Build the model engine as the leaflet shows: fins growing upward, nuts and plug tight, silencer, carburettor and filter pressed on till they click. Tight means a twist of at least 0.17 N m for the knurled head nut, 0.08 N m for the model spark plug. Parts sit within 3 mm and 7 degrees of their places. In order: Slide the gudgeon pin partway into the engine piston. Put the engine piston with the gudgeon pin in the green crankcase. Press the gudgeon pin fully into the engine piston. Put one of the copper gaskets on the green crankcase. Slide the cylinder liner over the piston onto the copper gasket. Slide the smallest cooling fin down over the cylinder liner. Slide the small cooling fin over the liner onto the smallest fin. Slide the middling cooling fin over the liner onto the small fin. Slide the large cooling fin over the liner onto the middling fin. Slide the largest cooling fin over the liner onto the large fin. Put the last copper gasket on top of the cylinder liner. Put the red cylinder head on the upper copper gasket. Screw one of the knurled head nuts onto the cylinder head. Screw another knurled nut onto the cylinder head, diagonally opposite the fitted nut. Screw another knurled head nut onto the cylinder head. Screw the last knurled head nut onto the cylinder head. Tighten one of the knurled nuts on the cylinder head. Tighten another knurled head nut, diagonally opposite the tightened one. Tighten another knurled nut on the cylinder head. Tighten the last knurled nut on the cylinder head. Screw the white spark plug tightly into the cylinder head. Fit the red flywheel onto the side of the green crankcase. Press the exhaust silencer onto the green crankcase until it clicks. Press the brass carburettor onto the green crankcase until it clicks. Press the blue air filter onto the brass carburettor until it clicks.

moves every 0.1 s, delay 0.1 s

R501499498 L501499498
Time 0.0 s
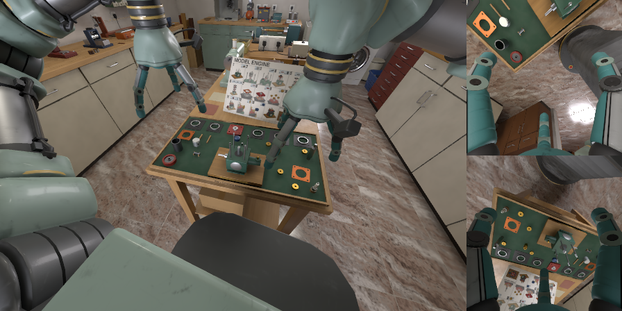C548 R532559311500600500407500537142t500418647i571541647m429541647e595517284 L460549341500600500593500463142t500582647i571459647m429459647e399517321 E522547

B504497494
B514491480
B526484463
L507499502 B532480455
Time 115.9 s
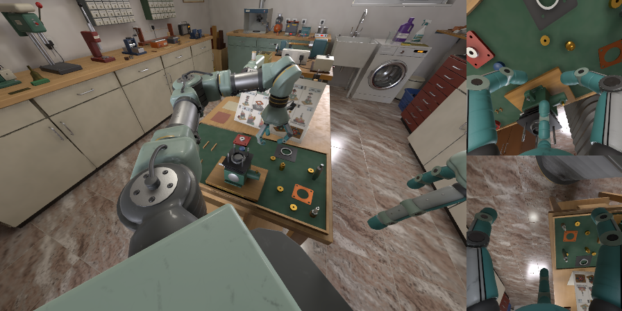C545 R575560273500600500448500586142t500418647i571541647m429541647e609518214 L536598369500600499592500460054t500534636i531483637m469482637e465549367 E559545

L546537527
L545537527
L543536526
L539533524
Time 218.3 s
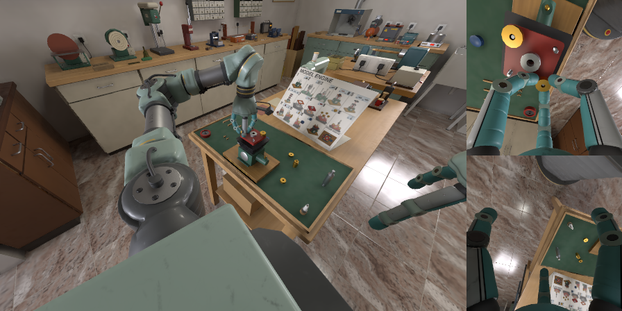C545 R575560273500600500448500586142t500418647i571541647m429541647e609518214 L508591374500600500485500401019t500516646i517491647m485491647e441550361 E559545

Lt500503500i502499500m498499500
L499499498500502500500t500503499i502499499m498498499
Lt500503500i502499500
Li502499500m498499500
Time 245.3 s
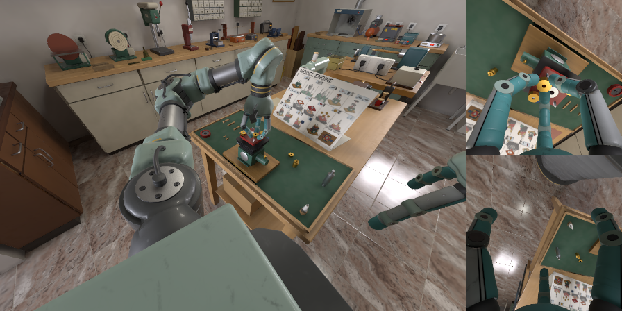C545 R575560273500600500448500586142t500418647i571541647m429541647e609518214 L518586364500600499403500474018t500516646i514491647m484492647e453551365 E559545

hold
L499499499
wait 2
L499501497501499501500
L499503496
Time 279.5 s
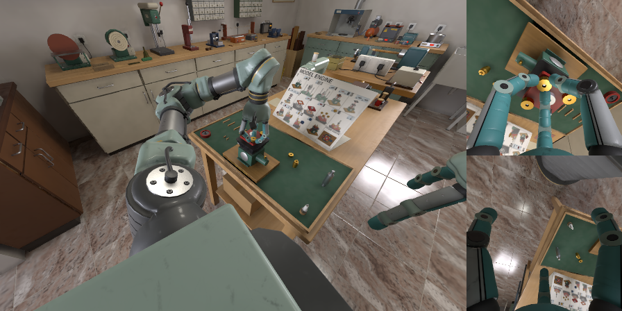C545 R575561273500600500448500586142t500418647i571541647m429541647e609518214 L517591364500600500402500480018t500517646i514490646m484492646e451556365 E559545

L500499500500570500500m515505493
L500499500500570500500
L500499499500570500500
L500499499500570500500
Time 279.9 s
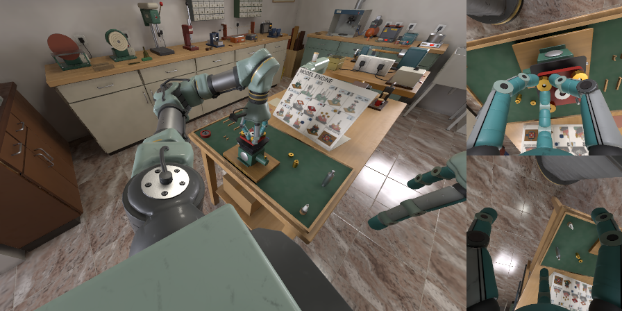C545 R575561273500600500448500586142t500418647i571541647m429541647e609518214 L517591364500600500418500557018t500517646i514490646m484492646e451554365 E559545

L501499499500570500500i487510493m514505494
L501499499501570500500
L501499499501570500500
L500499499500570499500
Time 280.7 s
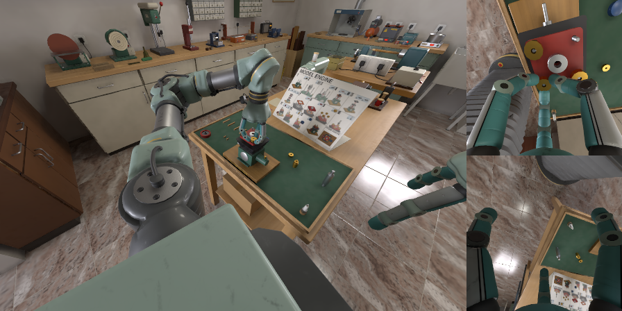C545 R575561273500600500448500586142t500418647i571541647m429541647e609518214 L517591364500600500561500579018t500516646i515491647m485492646e450551364 E559545

L500499498500570500500m514505493
L500499498500570500500
L500499498500570500500
L500499498500570500500
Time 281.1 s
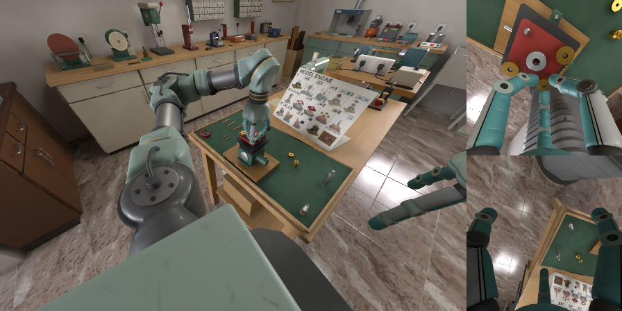C545 R575561273500600500448500586142t500418647i571541647m429541647e609518214 L518591364500600500599500510018t500516646i514490647m485492646e450549364 E559545

L500499498500570500500i487511492m515504493
L500499498500570500500
L499499498500570500500
L499499498500570500500i489512493m515503494
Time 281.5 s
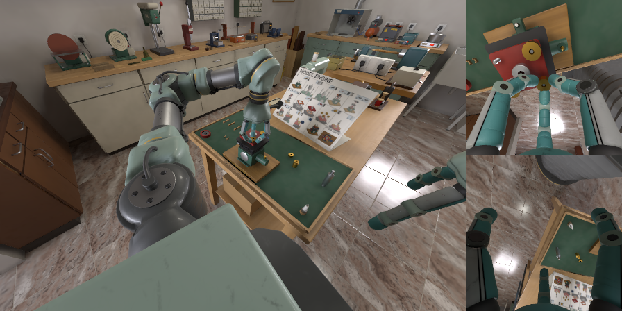C545 R575561273500600500448500586142t500418647i571541647m429541647e609518214 L518591364500600500570500428018t500516646i513490646m484492646e449548364 E559545

L499499498500570500500
L499499498500570500500
L499499499500566500500t500493497i491509495m512503495
L499499499500548500500t500498499i497504498m504501498
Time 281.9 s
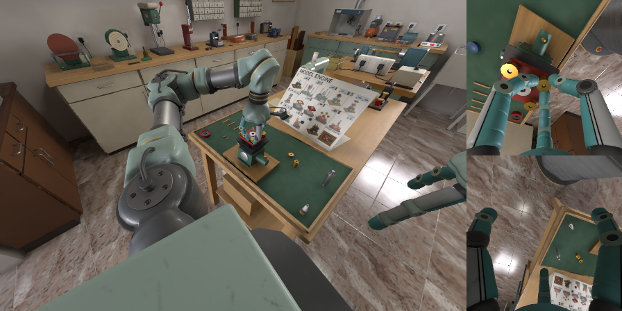C545 R575561273500600500448500586142t500418647i571541647m429541647e609518214 L517591364500600500496500400018t500516646i513489646m484492646e449547364 E559545

Lt500501500i501501500m500499500
Lt500502500i503501500m499497500
Lt500503500i504501500m498496500
Li503500500m498497500
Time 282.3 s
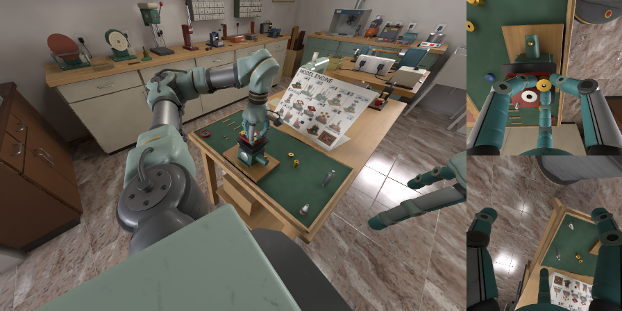C545 R575561273500600500448500586142t500418647i571541647m429541647e609518214 L517591364500600500465500406022t500519647i515488647m482491646e449547364 E559545

L500498498i503500500m499499500
Lt500502500
Li502500500
L500495499i501501500m500499501
L500492499i501501500
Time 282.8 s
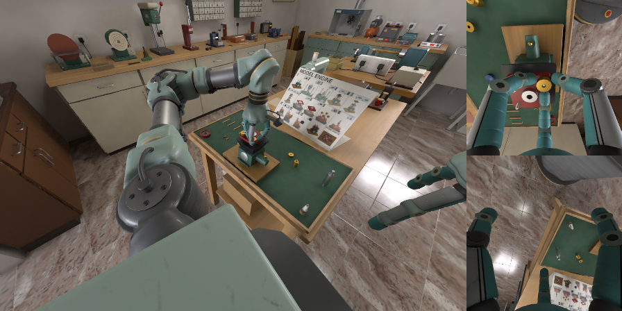C545 R575561273500600500448500586142t500418647i571541647m429541647e609518214 L517591364500600500465500406028t500522647i519488647m481490646e449547364 E559545

hold
L499495498
L499497498
hold
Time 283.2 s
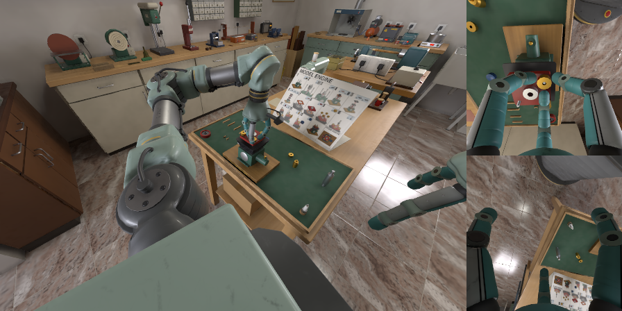C545 R575561273500600500448500586142t500418647i571541647m429541647e609518214 L517589364500600500465500406028t500522647i519489647m481489647e449546364 E559545

hold
hold
L502492499500499500500t500505500i504498500m496498500
L506486501500496500500
L516482504500488500500e520490504
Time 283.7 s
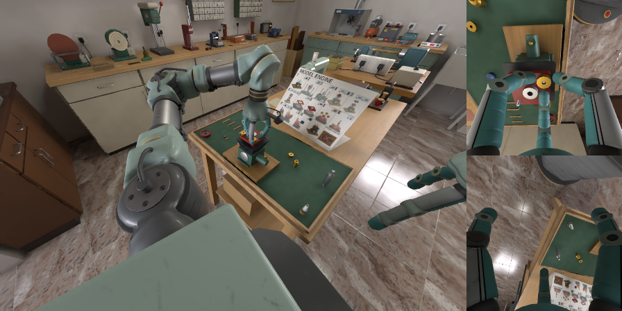C545 R575561273500600500448500586142t500418647i571541647m429541647e609518214 L517588364500600500466500406032t500525647i521488647m479488647e449546364 E559545

L529483508500479500500e532488506
L544488512500468500500
L554493515500460500500
L555502516500459500500
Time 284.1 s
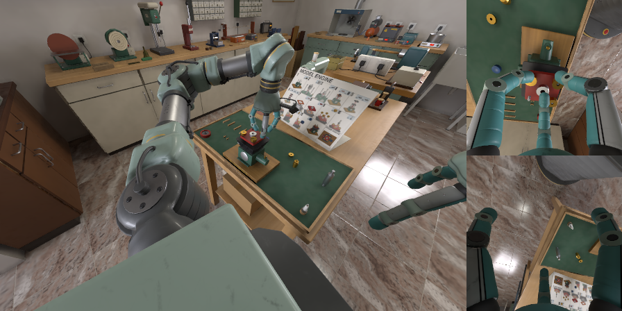C545 R575560273500600500448500586142t500418647i571541647m429541647e609518214 L528583367500600500491500400037t500527647i523487647m477487647e458543365 E559545

L551512515501461500500
L546525513501465499500
L544537512501467499500
L542547512501468499500
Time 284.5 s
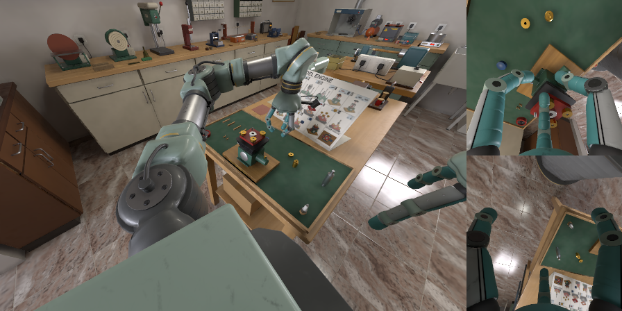C545 R575560273500600500448500586142t500418647i571541647m429541647e608518214 L547590373500600500539500408037t500527647i523487647m477487647e478545367 E559545

L542553512500468500500
L540554512501470500500
L537550511501472499500
L529540508501478499500
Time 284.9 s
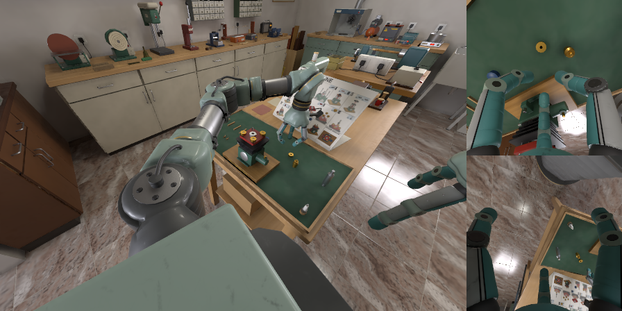C545 R575560273500600500448500586142t500418647i571541647m429541647e608518214 L559606377499600499566500425037t500527647i523487647m477487647e489552366 E559545

L521529505501483499500
L512516502
hold
hold
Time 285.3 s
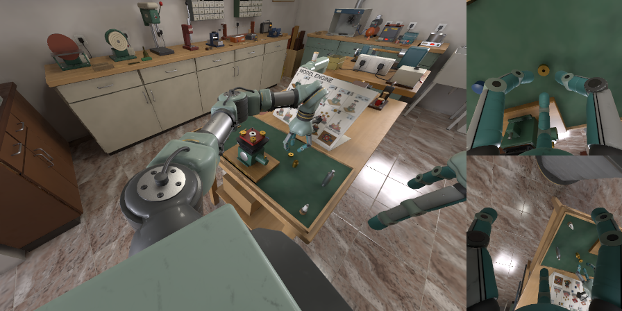C545 R575560273500600500448500586142t500418647i571541647m429541647e608518214 L566616379500600500579500439037t500527647i523487647m477487647e497559364 E559545

hold
L499498499
hold
L499503499
L500511499
L500518499500499500500
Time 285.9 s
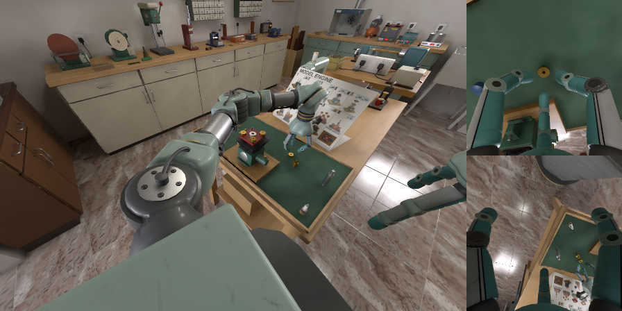C545 R575560273500600500448500586142t500418647i571541647m429541647e608518214 L566617380500600500579500439037t500527647i523487647m477487647e497561364 E559545

L500522499
L500521499
L500519499
L499513499
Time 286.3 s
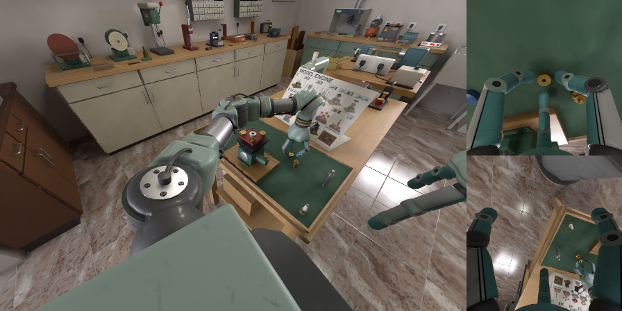C545 R575560273500600500448500586142t500418647i571541647m429541647e608518214 L566625380500600500580500440037t500527647i523487647m477487647e498565363 E559545

L499507499
hold
hold
Lt500495500i495503500m505503500
hold
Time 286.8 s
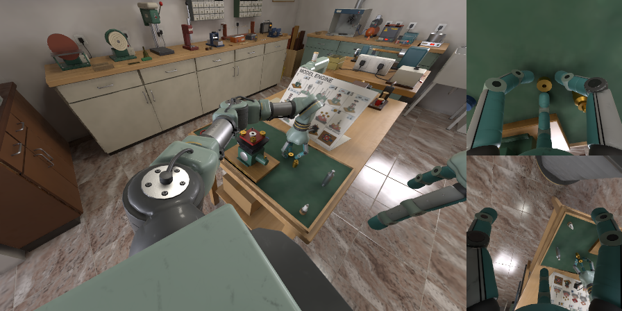C545 R575560273500600500448500586142t500418647i571541647m429541647e608518214 L566627380500600500580500439037t500527647i523487647m477487647e498566363 E559545

Lt500495500i495503500m505503500
Lt500495500i495503500m505503500
Lt500495500i495503500m505503500
Lt500495500i495503500m505503500
